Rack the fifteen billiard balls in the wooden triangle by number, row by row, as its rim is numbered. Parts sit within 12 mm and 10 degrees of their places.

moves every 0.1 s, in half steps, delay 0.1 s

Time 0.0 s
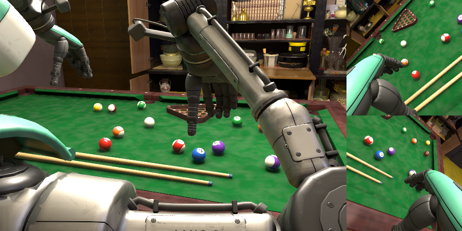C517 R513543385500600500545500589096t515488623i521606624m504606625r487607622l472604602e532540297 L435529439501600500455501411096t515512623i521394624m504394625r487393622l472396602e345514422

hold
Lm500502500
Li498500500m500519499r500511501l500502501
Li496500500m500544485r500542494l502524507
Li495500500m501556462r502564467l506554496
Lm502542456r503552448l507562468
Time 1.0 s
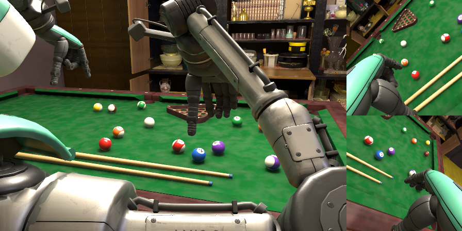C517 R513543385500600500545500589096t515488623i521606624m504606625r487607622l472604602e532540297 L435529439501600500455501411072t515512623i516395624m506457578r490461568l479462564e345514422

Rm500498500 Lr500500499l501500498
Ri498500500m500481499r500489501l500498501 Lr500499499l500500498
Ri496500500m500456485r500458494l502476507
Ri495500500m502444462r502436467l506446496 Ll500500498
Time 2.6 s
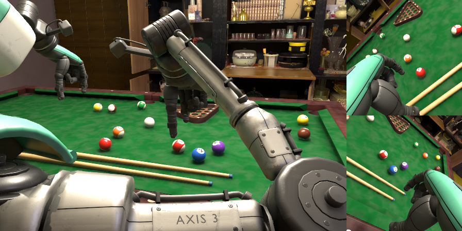C517 R497553406500600508529493596045t515505624i515587625m506544574r490540567l479539560e532546314 L428546456500600500458500409037t515490625i515419626m506456573r490459565l479461559e337524423

R435536582513480500500t500509500i500491500m500500498r500500498l500500498 L470570568500494500500t500486499i500513499m500500499r500500499l501500499
R437536581513480500500t500502500i500498500m501500500r500500499l501500500e483520561 L470568568t500505500i500493500m500500501r500500501l500500501
R435538582511480499500t500499500i500503500 L472570567502496499500
R435536582511480499500i500505500m500500501r500500501l500500501 L475564563502494499500t500507500
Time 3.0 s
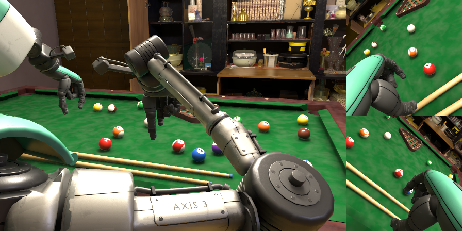C517 R483560424499599515515485598040t515509624i515584625m507544574r490540566l479539559e528551328 L422561471500600500461500408040t515491625i515415626m506456574r490460566l479461559e332530423

R435538582511480499500 L477558555
R438536583513482500500 L481544544500496500500
R438536583513480500500 L484534534
R437538581511480499500e463518554 L491522521
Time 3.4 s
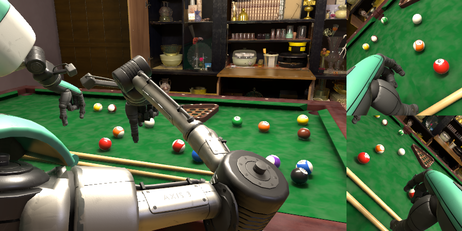C517 R471567439496598522502479598042t515508624i515586625m506544574r490540566l478539560e521556342 L419569479500600500463500407042t515492625i515414626m506456574r490460566l478461560e331534423

R438538583511480499500e460514553 L496510509
R438536583513480500500
R439536582513480500500
R439538582511482499500
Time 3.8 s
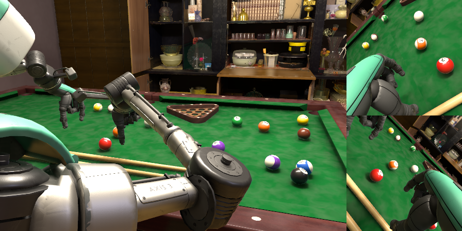C517 R458575457493596528488472595042t515508624i515586625m506544574r490540566l478539560e511560353 L418571480500600500464500407042t515492625i515414626m506456574r490460566l478461560e331535423

R439536582511482499500
R441536577512482501500
R446534569512482501500
R458530557509486500500e454500533
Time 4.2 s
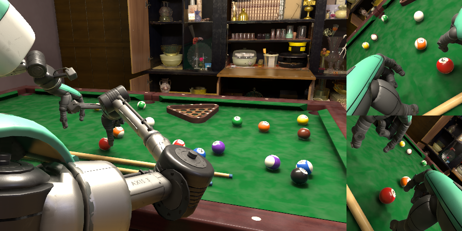C517 R445582473489594533475465590042t515508624i515586625m506544574r490540566l478539560e498562363 L418571480500600500464500407042t515492625i515414626m506456574r490460566l478461560e331535423

R472526542508490498500
R486518525506494499500
hold
R501500502
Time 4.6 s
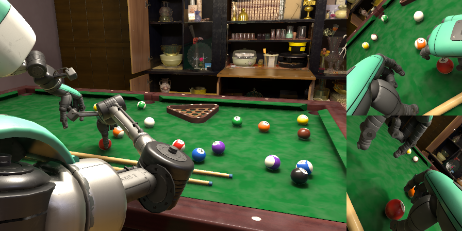C517 R441586479488593536470462588042t515508624i515586625m506544574r490540566l478539560e493562367 L418571480500600500463500407042t515492625i515414626m506456574r490460566l478461560e331535423

hold
Rt500501500
R505486497
R514464492
R538454482
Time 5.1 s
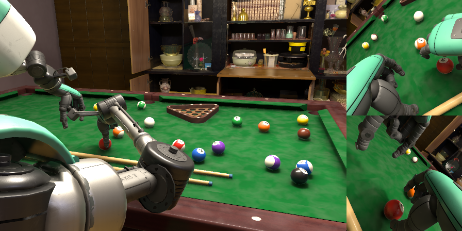C517 R443582478488592536471462588041t515508624i515586625m506544574r490540566l478539560e495561366 L418571480500600500463500407042t515492625i515414626m506456574r490460566l478461560e331535423

R570462470496502497500
R592478460495504496500
R597490457495506496500e560492452
R598498455495506496500e559492448
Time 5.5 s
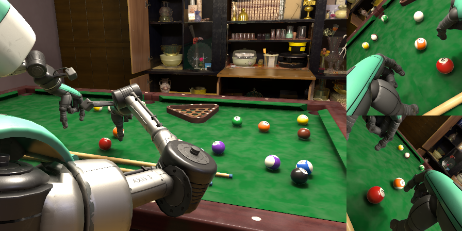C517 R462578470492594534472465590041t515509624i515586625m506544574r490540566l478539560e506559359 L418571480500600500463500407042t515492625i515414626m506456574r490460566l478461560e331535423

R600498454494504494500
R600500454494504494500
R599500456495504496500
R599498456495504496500
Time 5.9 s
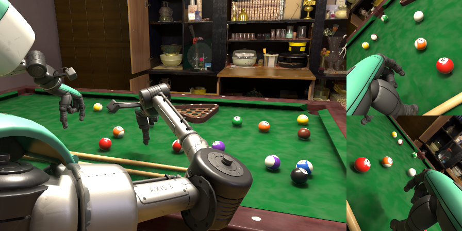C517 R480578462496595532474468591041t515509624i515586625m506544574r490540566l478539560e516559347 L418571480500600500463500407042t515492625i515414626m506456574r490460566l478461560e331535423

R599498456493504495500
R599498456493506495500e534486450
R598500455494506494500e532486449
R600500454495504496500e527490449
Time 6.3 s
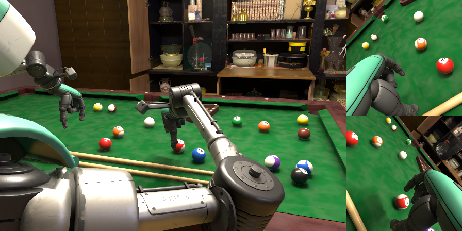C517 R504578451502596528476473593041t515509624i515586625m506544574r490540566l478539560e524557336 L418571480500600500463500407042t515492625i515414626m506456574r490460566l478461560e331535423

R599498456495504496500e520490453
R599500456495504496500e518490457
R598500455494504494500
R598500455494506494500
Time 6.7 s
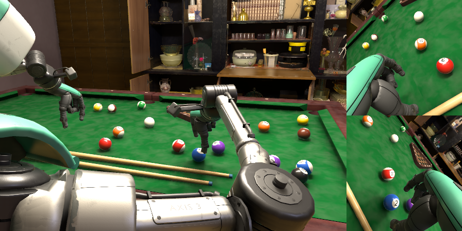C517 R522578443505597525478477595041t515509624i515586625m506544574r490540566l478539560e528555327 L418571480500600500463500407042t515492625i515414626m506456574r490460566l478461560e331535423

R599498456494506494500
R598500455495504496500
R598500455495504496500
R600500454496506493500
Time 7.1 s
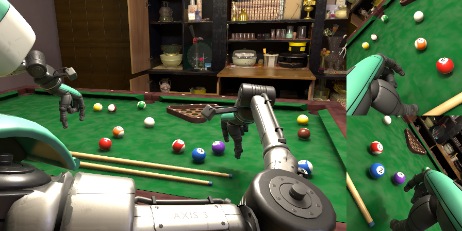C517 R543578434510597522481481596041t515509624i515586625m506544574r490540566l478539560e529554321 L418571480500600500463500407042t515492625i515414626m506456574r490460566l478461560e331535423

R599498456496506493500e507486483
R598500455495504496500e504486491
R598500455495504496500e503488496
R591504458495504496500
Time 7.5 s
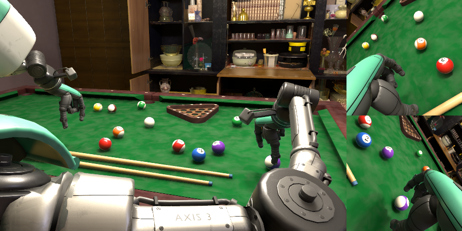C517 R567579423515597518484484597041t515509624i515586625m506544574r490540566l478539560e530551318 L418571480500600500463500407042t515492625i515414626m506456574r490460566l478461560e331535423

R580514464494504494500
R558522473497504495500
R536528483498504496500
R518524491498502496500
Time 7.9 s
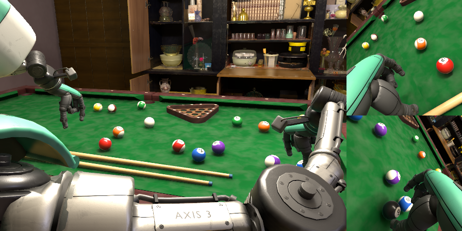C517 R578583419517597516485487598041t515509624i515586625m506544574r490540566l478539560e530551319 L418571480500600500463500407042t515492625i515414626m506456574r490460566l478461560e331535423

R505514497
hold
hold
hold
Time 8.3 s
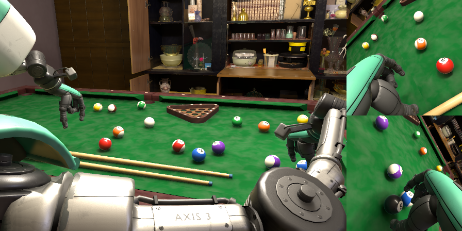C517 R579585418518597515486487598041t515509624i515586625m506544574r490540566l478539560e530552319 L418571480500600500463500407042t515492625i515414626m506456574r490460566l478461560e331535423

R500498500
R500500500t500503500i500496500
R499508503t500505500i500494500
R497516506
R497520506t500504500i500495500
R498518505t500503500i500495500
